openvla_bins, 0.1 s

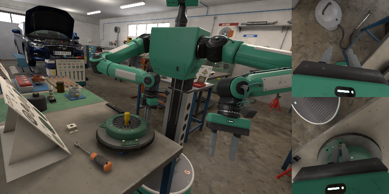R 8 110 774, -10 94 33, 39 34 -85, 9. L 237 178 449, -17 99 -1, -96 -16 22, 46. Base. Camera 445, 9 -94 -33

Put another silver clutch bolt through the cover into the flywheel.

129 129 129 128 128 128 0 128 128 128 128 128 128 107 128 128 128
